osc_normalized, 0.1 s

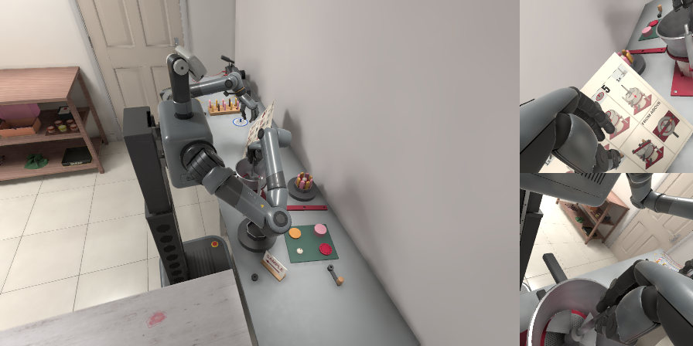R 332 -12 237, -5 3 -100, -45 89 5, 5, tips 16 35 124, 24 56 125, 6 56 124, -13 51 121. L 418 340 246, 0 0 -100, -72 70 0, 22, tips 17 -28 123, 25 -66 125, 6 -66 124, -14 -66 121. Base. Camera -8 -861 1023, 30 67 -68, 94 -34 8

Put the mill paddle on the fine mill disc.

[0.000, 0.000, 0.000, 0.000, 0.000, 0.000, 0.83, 0.000, -0.009, 0.000, 0.000, 0.007, 0.001, 0.000, 0.006, 0.000, 0.000, 0.009, 0.000, 0.000, 0.000, 0.000, 0.000, 0.000, 0.000, 0.55, 0.000, 0.000, 0.000, 0.000, 0.000, 0.000, 0.000, 0.000, 0.000, 0.000, 0.000, 0.000, 0.000, 0.000, 0.000]
